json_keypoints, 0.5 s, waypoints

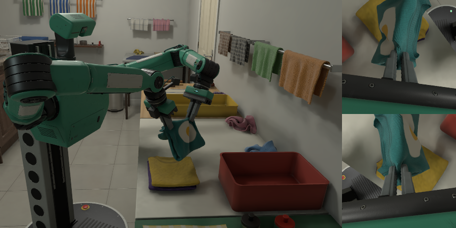R 525 -32 210, 16 44 -88, 93 -36 -1, 9. L 573 81 208, -17 -43 -89, -93 37 0, 9. Base. Camera 877 -939 610, -33 88 -34, 93 37 3
{"right": {"points": [505.8, -84.9, 315.5, 512.1, -26.8, 209.8, 538.8, -37.0, 209.6]}, "left": {"points": [593.5, 132.4, 314.8, 559.9, 85.8, 208.4, 586.7, 75.3, 208.5]}, "base": [0.0, 0.0, 0.000]}

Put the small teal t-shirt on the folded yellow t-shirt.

{"right": {"points": [504.0, -84.7, 315.6, 512.6, -27.5, 209.8, 536.3, -36.7, 209.8]}, "left": {"points": [592.5, 133.2, 315.0, 560.9, 85.6, 208.7, 584.8, 76.2, 208.9]}, "base": [4.1, -10.3, -0.199]}
